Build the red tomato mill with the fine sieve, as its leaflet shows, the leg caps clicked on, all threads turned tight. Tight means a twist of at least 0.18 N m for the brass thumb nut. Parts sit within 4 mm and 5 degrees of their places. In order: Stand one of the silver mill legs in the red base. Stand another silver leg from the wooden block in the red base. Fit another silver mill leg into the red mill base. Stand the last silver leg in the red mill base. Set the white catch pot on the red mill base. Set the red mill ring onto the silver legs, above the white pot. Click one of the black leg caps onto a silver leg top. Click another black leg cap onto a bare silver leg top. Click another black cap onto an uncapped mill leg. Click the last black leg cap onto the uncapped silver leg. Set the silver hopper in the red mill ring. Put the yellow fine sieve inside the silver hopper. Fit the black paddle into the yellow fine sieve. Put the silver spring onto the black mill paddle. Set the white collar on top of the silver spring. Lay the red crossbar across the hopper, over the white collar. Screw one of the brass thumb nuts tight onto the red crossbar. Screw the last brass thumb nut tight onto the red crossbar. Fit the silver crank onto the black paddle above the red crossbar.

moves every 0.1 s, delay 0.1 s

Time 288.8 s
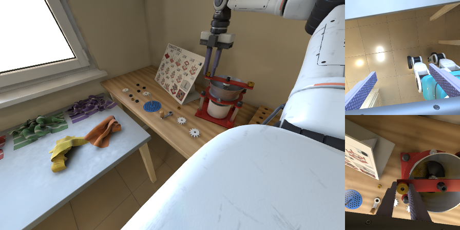C543 R547562391500600500559500419027e582498325 L419542214500600500571500571128e416489141 E454543

R500500500500556500500
R500500500500556500500
R500500500500556500500e490487496
R500500500500552500500
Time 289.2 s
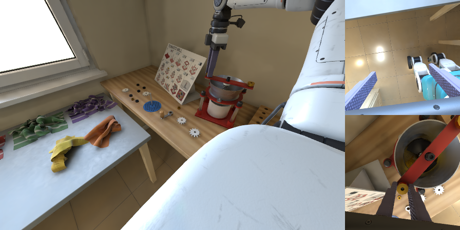C543 R547562391500600500477500403027e578492323 L419542214500600500571500571128e416489141 E454543

R500500500500532500500
hold
hold
R500500500500500500500
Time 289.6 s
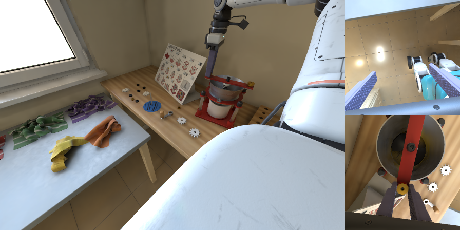C543 R547562391500600500451500413027e577491322 L419542214500600500571500571128e416489141 E454543

hold
R500500500500500500510
R500500500500500500508
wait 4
R500500500500496500500
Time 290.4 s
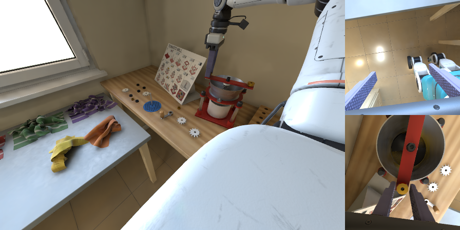C543 R547562391500600500451500413035e577491322 L419542214500600500571500571128e416489141 E454543

R500500500500476500500
R500500500500455500500
R500500500500446500500e506509505
R500500500499445500500
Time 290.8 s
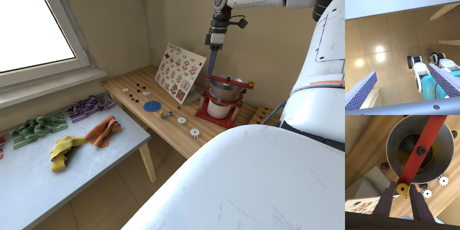C543 R547562391500600500495500400035e580494323 L419542214500600500571500571128e416489141 E454543

R500500500500444500500
R500501500500444500500
R501500500500444500500
R501500500500444500500
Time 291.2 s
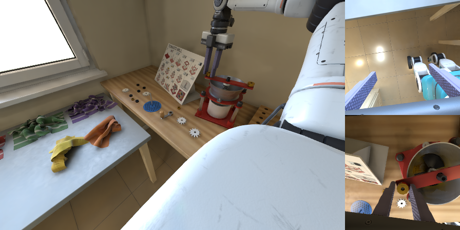C543 R547562391500600500572500431035e583499325 L419542214500600500571500571128e416489141 E454543

R500500500500444500500
R500501500500445500500e501505502
R500500500500445500500
R499499500500444500500
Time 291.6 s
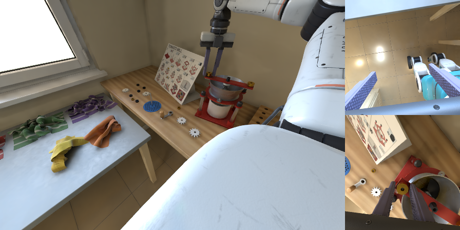C543 R547562391500600500600500509035e584502326 L419542214500600500570500571128e416489141 E454543

R500500500500444500500
R501501500500444500500
R500500500500444500500
R500500500500444500500
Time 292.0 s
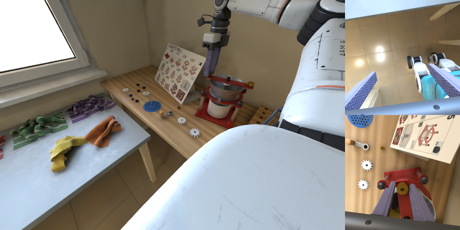C543 R547562391500600500558500581035e585506327 L419542214500600500571500571128e416489141 E454543

R500500500500444500500
R500500500500444500500
R500500500500444500500
R500500500500444500500
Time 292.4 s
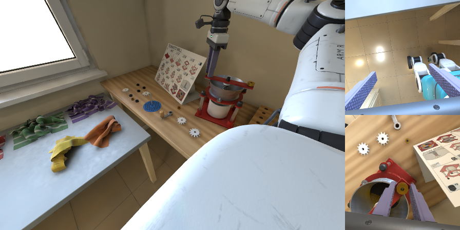C543 R547562391500600499477501597035e586508328 L419542214500600500571500571128e416489141 E454543

R499500500500444500500
R500500500500448500487
R500500500500468500500
hold
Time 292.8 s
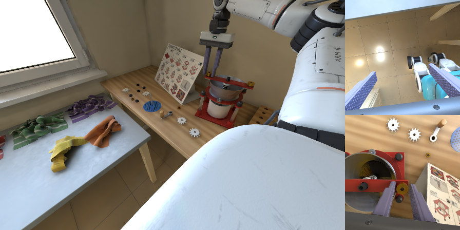C543 R547562391501600500415501552035e586510329 L419542214500600500571500571128e416489141 E454543

hold
hold
hold
R500500500500504500500
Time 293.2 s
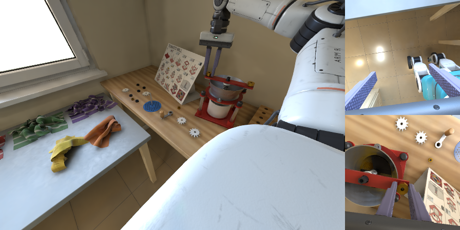C543 R547562391500600500413501549027e586510329 L419542214500600500571500571128e416489141 E454543

R500501500500523500493
R500501500500545500504
R500501500500554500500
R500501500500556500500
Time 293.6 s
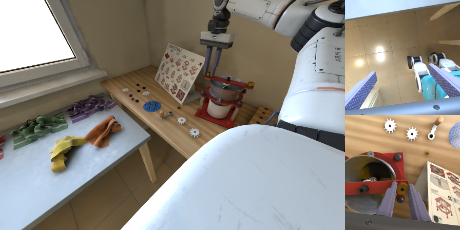C543 R547562391500600499444501583027e586509329 L419542214500600500571500571128e416489141 E454543

R500501500500556500500
R500501500500556500500
R500501500500556499500e498491497
R500501500500556499500
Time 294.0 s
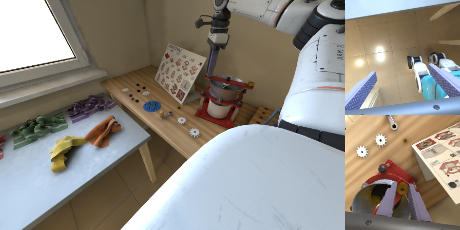C543 R547562391500600499526501597027e585506328 L419542214500600500571500571128e416489141 E454543

R500501500500556500500
R500501500500556500500
R500501500500556500500
R500501500500556499500
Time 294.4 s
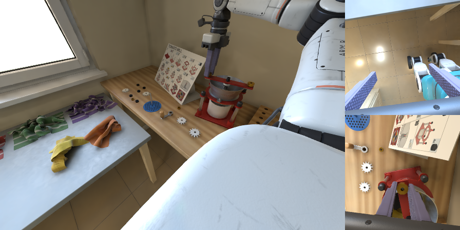C543 R547562391500600500590500543027e584504327 L419542214500600500571500571128e416489141 E454543

R500501500500556499500
R500501500500556500500e496490496
R500500500500556500500
R500500500500556500500
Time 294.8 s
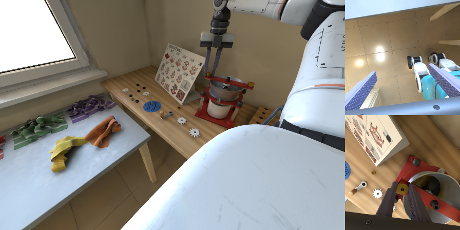C543 R547562391500600500592500460027e583499325 L419542214500600500570500571128e416489141 E454543

R500501501500556499500
R500500500500556499500
R500500500500556500500
R500500500500556500500e492487495
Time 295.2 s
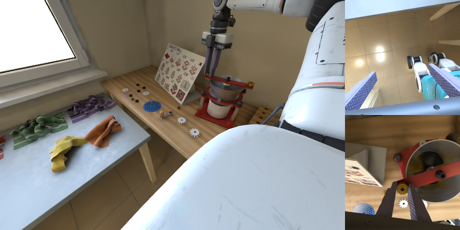C543 R547562391500600500530499405027e581496324 L419542214500600500571500571128e416489141 E454543

R500500500500556500500
R500500500500552499500
R500500500500532499500
hold
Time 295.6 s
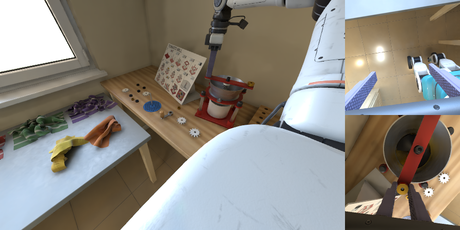C543 R547562391500600499454500411027e577491323 L419542214500600500571500571128e416489141 E454543

hold
hold
R500500500500500500510
R500500500500500500508
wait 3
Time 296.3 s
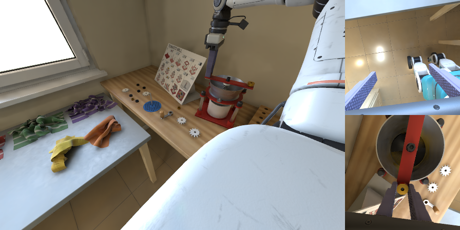C543 R547562391500600499451500413035e577491323 L419542214500600500571500571128e416489141 E454543

hold
R500500500500487500500
R500500501500464500500
R500501501500449500500e508509503
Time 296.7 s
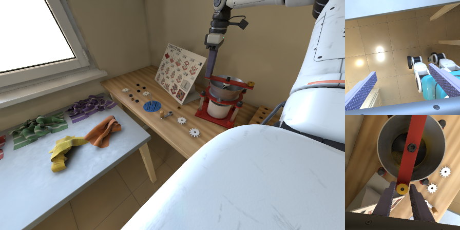C543 R547562391500600499465500406035e578493323 L419542214500600500571500571128e416489141 E454543

R500501500500445501500
R500500500500445501500
R500500500500444500500
R500500500500444500500
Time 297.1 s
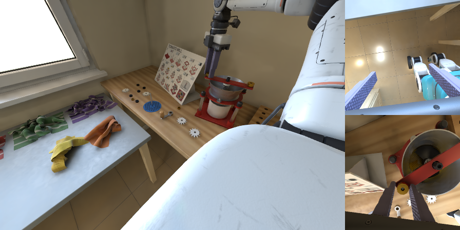C543 R547563391500600500546500411035e582498325 L419542214500600500571500571128e416490141 E454543

R500500500500444500500e503507502
R501500500500444500500
R500500500500444500500
R500500500500445500500
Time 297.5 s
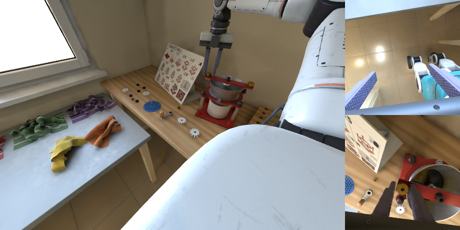C543 R547562391500600500597500477035e584502326 L419542214500600500571500571128e416489141 E454543

R500500500500445499500
R500500500500444500500
R500501500500444500500
R500500500500444500500
